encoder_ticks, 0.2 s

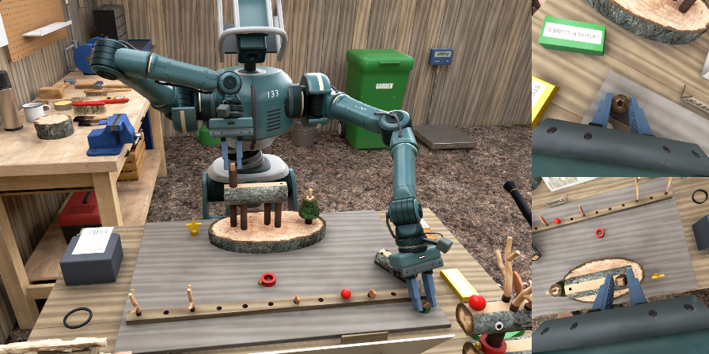R joints 133 31 -106 127 -81 76 -87, 377 -79 1094, 42 0 -91, 0 -100 0, 23. L joints 91 33 -116 56 -100 45 -131, 701 330 880, 52 13 -84, 25 -97 0, 29. Torso joints 385. Base. Camera 1350 -120 1556, -88 12 -46, 13 99 1
3562,2397,845,3494,1126,2913,1059,23,3082,2421,728,2682,915,2555,553,29,385,0,0,2048

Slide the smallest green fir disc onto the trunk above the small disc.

3584,2403,871,3489,1163,2935,1051,23,3084,2409,737,2658,930,2566,534,0,385,0,0,2048
